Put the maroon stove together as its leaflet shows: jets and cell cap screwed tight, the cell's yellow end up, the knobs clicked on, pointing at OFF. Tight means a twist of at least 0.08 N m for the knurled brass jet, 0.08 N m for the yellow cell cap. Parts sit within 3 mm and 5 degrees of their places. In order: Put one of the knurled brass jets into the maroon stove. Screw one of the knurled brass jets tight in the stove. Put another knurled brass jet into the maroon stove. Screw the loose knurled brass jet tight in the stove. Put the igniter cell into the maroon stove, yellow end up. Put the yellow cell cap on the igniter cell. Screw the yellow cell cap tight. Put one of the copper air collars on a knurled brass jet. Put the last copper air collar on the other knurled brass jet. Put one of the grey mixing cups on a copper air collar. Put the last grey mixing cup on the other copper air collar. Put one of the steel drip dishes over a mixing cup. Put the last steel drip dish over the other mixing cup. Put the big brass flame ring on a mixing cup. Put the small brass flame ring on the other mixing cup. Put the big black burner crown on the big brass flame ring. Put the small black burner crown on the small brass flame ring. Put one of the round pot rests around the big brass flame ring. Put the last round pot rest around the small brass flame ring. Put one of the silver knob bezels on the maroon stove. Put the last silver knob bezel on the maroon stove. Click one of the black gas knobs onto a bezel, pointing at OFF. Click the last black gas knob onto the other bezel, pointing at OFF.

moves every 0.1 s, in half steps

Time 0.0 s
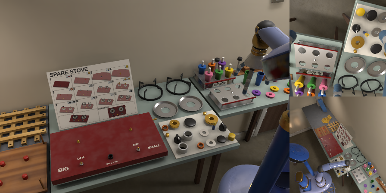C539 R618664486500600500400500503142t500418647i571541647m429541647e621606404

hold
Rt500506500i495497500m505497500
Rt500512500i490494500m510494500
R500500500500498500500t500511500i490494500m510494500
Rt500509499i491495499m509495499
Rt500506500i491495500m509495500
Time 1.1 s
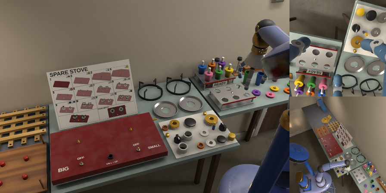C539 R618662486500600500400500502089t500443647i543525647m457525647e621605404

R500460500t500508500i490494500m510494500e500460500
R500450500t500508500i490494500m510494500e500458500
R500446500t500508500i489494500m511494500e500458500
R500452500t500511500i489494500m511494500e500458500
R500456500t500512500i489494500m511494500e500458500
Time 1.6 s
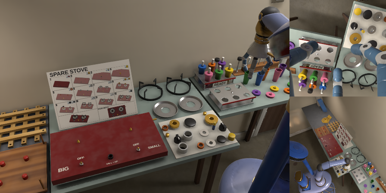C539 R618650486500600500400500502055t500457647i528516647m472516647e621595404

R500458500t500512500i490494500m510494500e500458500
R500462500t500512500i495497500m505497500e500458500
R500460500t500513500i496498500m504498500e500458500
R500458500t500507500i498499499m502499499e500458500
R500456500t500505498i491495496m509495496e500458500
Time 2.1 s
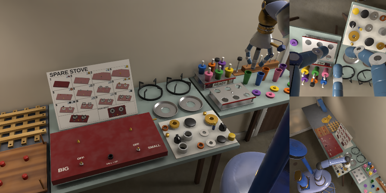C539 R618639486500600500400500502032t500474647i519511647m481511647e621584404

R500460500t500511495i483490491m517490491e500458500
R500460500t500504500i501500501m499500501e500458500
R501462498t500502500i500500501m500500501e500458500
R501470498t500497503i510506505m490506505e501458498
R500484500e500474500
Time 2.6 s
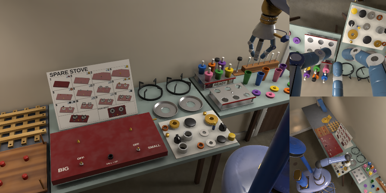C539 R618630486500600500400500502023t500478646i516509646m484509646e621573404

hold
hold
hold
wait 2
B500502500
B499507500
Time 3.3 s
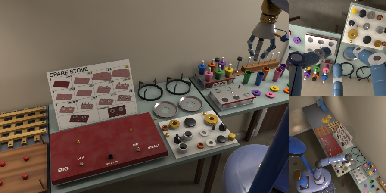C539 R618630486500600500400500502029t500477647i519511647m481511647e621572404

B497513500
B495519500
B494525500
B494531500
B493536499
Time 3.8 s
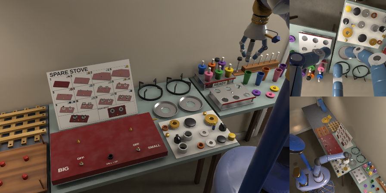C539 R607629484499600500400499502029t500477647i519511647m481511647e610572402

B492540499
B491543500
B490545500
B490547499
B490548499
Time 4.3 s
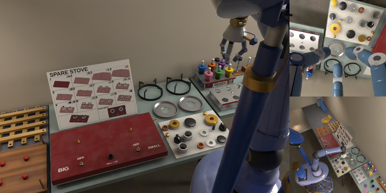C539 R585629479500600500400500502029t500477647i519511647m481511647e588572397

B490547500
B490545500
B491544500
B491541500
B492537500
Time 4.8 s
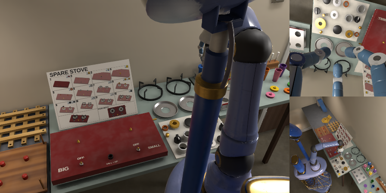C539 R561629475500600500400500502029t500477647i519511647m481511647e564572393

B493532499
B495527499
R502500501 B496521500
B497515500
B498509500
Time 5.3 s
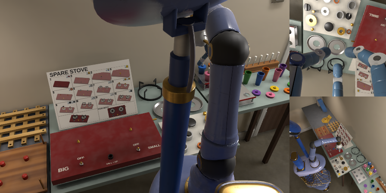C539 R549629473500600500400500502029t500477647i519511647m481511647e551572391

hold
hold
hold
hold
hold
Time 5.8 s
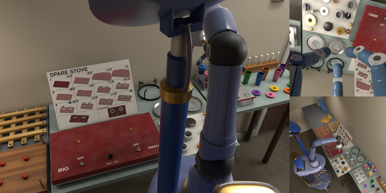C539 R548629472500600500400500502029t500477647i519511647m481511647e550572390

hold
hold
R503508508
R509530527
R523564553501502498500
R539602576499504497500
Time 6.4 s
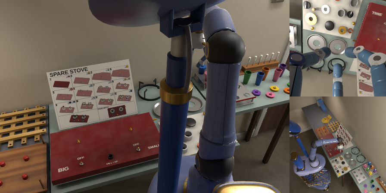C539 R550636478500600500400500503029t500477647i519511647m481511647e550573396

R552638591499504497500e515540598
R566668594501504498500e529554607
R575688585e537566609
R579696567503504499500e543576600
R575692547504504500500e547578587
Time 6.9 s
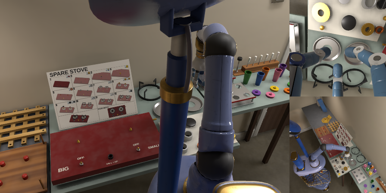C539 R567679499501600498400501506029t500477647i519511647m481511647e557589424

R566674529504504502500
R553642514504504502500
R536600504
R521554499504502500500
R507518499
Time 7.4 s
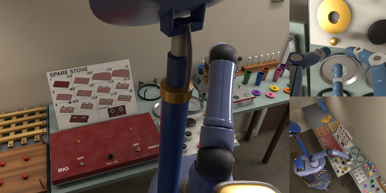C539 R579712503500600499400500509029t500477647i519511647m481511647e566604437

hold
hold
hold
R506514501
R510530503
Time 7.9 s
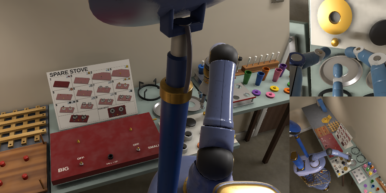C539 R579713503500600500400500509029t500477647i519511647m481511647e566604437

R510548503
R506556501
R503548499
R500532500
R500514500
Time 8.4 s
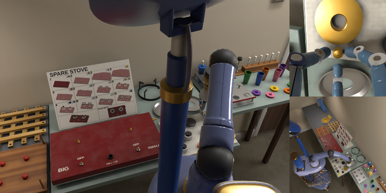C539 R581725504500600500400500509029t500477647i519511647m481511647e568611441

hold
hold
hold
R500502500
R500506500
R500508500
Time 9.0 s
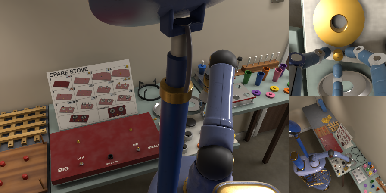C539 R581726504500600500400500509029t500477647i519511647m481511647e568612441

R500508500
R500508500
R500510500
R500510500
R500500500
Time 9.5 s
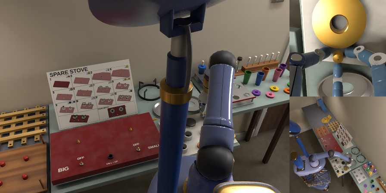C539 R581727504500600500400500509029t500478647i519512647m481511647e568613442

Ri500499500
hold
hold
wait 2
R499498497t500506500i496498500m505497500
R499496497
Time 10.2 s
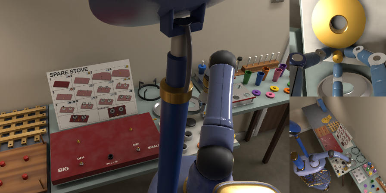C539 R580727504500600500400500509025t500481647i518510647m482511647e568612442

Rt500506500i496498500m505497500
Rt500506500i495498500m500500499
Rt500506500i495498500
Rt500506500i495497500
Rt500502499i498498499m503499499
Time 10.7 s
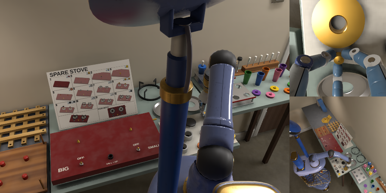C539 R580727504500600500400500509015t500488648i513508648m483510646e568612441

Rt500504497i494496496m508496497
Rt500506496i492494495m510494496
Ri492494495m508495497
R500498500t500507496i491494494m508495496
R495488497500498500500
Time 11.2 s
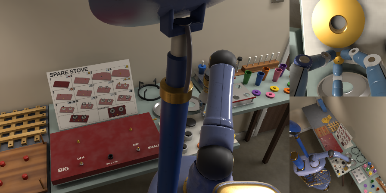C539 R580727504500600500400500509013t500488646i512507646m485508646e568612441

R483478494500492500500i491495495
R454468485500482500500t500507497
R426462473500472500500
R399462465500462500500
R383466457498454499500i491494496m509495496
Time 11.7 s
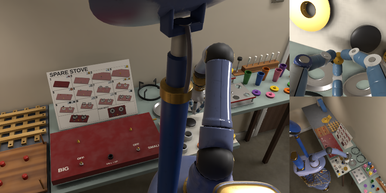C539 R563718497500600501401500486013t500488646i512507646m485508646e562602436

R375470456498452499500t500509496i490493495m511495495
R373472455497452501500t500508496i491493495m510495495
R371476454497450501500i490493494m511494495
R371478454499450502500t500509495i488492493m512493494
R370480456500450500500t500508496i489493494m510494495
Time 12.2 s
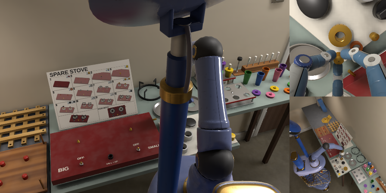C539 R530712485500600501417500444012t500488646i513507646m486508646e549593429

R372480456500450500500t500507497i491494495m509495496
R372482456497452501500i491495495m508495496e446492483
R371484454497452501500e447496486
R371486454500450500500
R370486456500450500500
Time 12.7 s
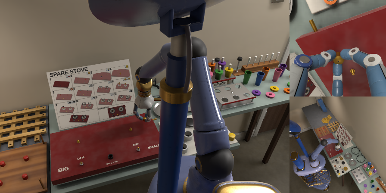C539 R499708474501600500446501416013t500488646i513507646m485508646e536591424

R370486456499450502500
R370488456499450502500
R371490454499450502500
R371490454500450500500
R370492456500450500500
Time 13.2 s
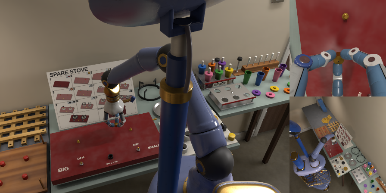C539 R465705462501600500489500401013t500488646i513507646m485508646e521596424

R370494456499452502500
R370496456501452503500
R373496455501452503500t501509495i490493494m511494494
R385500458501456503500t501510495i489492494m512493494
R403506467499462502500t501510495i488492493m513493493
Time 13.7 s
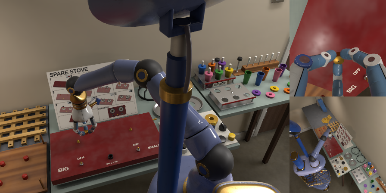C539 R433704449501600500532500405012t500488646i513506646m486508646e503609423

R433510479500474500500t501510495
R460510487502486501500t501510495
R483506494501494503500t501508496i490494494m510494495
Rt501506497i491495495m508495496
R502500501t501507497
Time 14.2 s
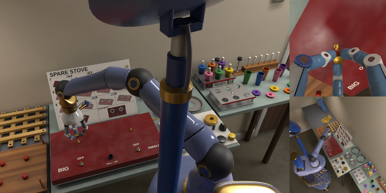C539 R423706446500600500544500410013t500488646i513506646m485508646e496617421

Rt501507497
R500500500t501507496
R499504502
R499508502
R499510502
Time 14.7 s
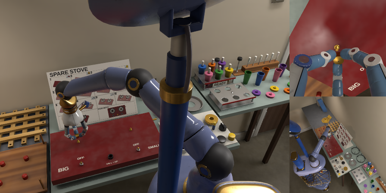C539 R422707446500600500544500410013t500488646i513506646m485508646e496617421

R499512502
R497512501
R497510501
R499510502
R499512502
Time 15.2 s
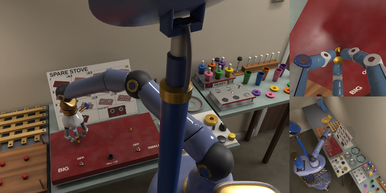C539 R422710447500600500544500410013t500488646i513506646m485508646e495619422

R500512500
R500510500
R500510500
R500510500
R500512500
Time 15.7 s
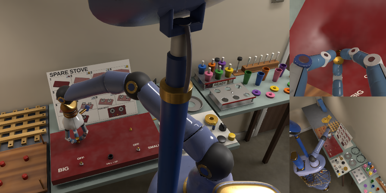C539 R422713447500600500544500410013t500488646i513506646m485508646e494621422

R502512501
R500512500
R500510500t501507497
Rt501508497i490494495m509494495
Rt501509496i489493494m511493494
R500500500t501510495i488493493m512493493
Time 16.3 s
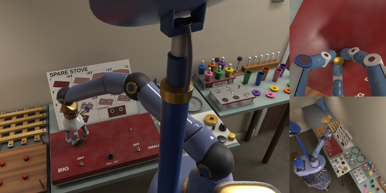C539 R422715447500600500544500410012t500488646i513506646m486508645e494622422

Rt501510495i487493493
Rt501510495
Rt501510495
Rt501510495
Rt501510495
R500502500500512500500t502512494i485491491m515491492
R501502498500540500500t502512494i484491491m516490491
R501502498500572500500t502513494
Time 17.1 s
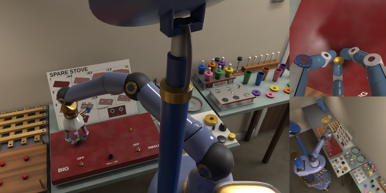C539 R422715447500600500533500406012t500489646i513506646m486508645e494621422

R503502499500600500500t502513494
R503502499500616500500t502513493i483492491m515490491
R502502496500624500500t502513493
R502502496500626500500t502512493
R502502496500624500500t502512494
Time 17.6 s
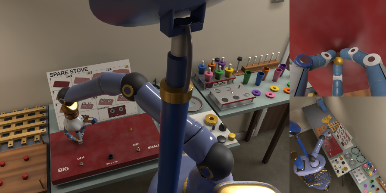C539 R423715446500600500438500422011t500489646i513505646m486508645e491618417

R500502496500624500500t502512494
R500502496500624500500t502512494
R499502497500626500500t502513493i483493491
R499502497500624500500t502513493
R499502497500624500500t502513493
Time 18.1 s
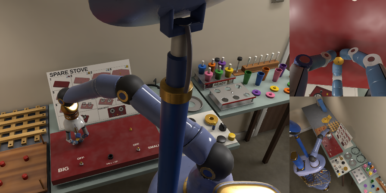C539 R422715446500600500402500521011t500489646i512506646m486507645e488617411

R499502497500626500500t502512493i483492490
R498502499500624500500t502512494
R498502499500624500500t502512494
R498502499500624500500t502512494
R498502499500624500500t502512494
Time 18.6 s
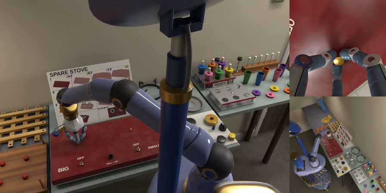C539 R422715445500600500476500597011t500489646i512506646m485508646e484617405

R498502499500626500500t502512494
R499502502498626499500t502512494
R499502502498624499500t502512494i483493490
R500502500500624500500t502512494
R502502501501624498500t502512493
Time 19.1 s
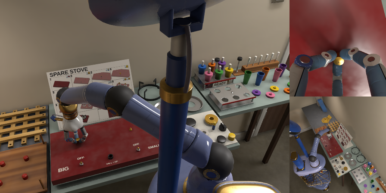C539 R421715446499600500576501565011t500489646i512506646m485508646e481619400

R502502501501624498500t502512493e482514473
R503502499501608498500t502512493
R503502499500570500500t502512494
R501502498500534500500t502512494i483493491
R502502496500514500500t502512494
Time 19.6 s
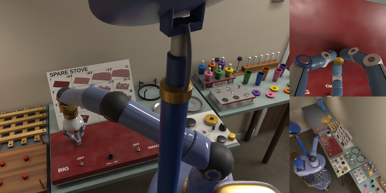C539 R421715447499600500600501496011t500489646i512506645m485507646e478621396

Rt502512494
Rt502512494
Rt502512494m516491491
R500500500500500500500t502512494
Rt502512494
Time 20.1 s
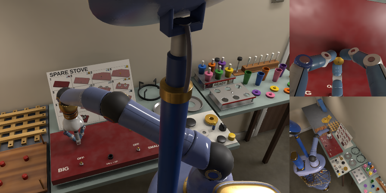C539 R421715447499600501600501492011t500489646i512506646m485507646e478621396

Rt502512494
Rt502512493m517491490
R501500498t501508496i488495494m511494494
R502500496500498500500t500502499i497499499m503499499
R502502496498486499500t500499500i501500500m499500500
R502502496498462499500t500499500i501501500m499501500
R502500496500434500500t500499500i501501500m498501500
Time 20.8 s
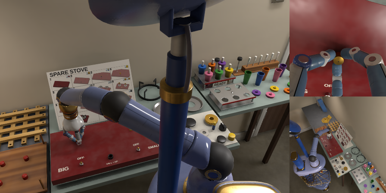C539 R421715446500600500600500504015t500487646i514507646m484507646e479621397

R501498498500404500500t500498499i501501499m498502500
R503496499500386500500t500493499i504503499m495503500
R502496501500378500500t500491500i505503500m497503501
R502498501499376502500t500494501m499502501
R500498500499378502500i502501501
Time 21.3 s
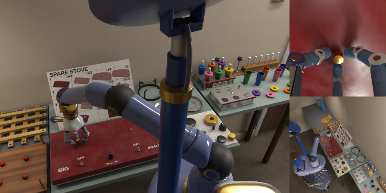C539 R422715446500600500551500586028t500478646i519510646m480511646e482618401

R500498500500378500500
R500498500500376500500
R500498500498376499500i499500500
R502498501498378499500
R500500500500378500500
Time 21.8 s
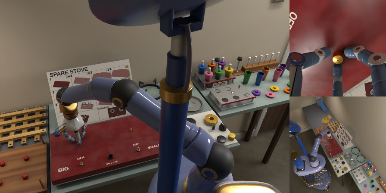C539 R422714446500600500455500590028t500478647i519511647m481511647e485617407

R500500500500376500500
R500500500500378500500
R500500500500378500500
R500500500498378499500
R500500500498378499500e510504516
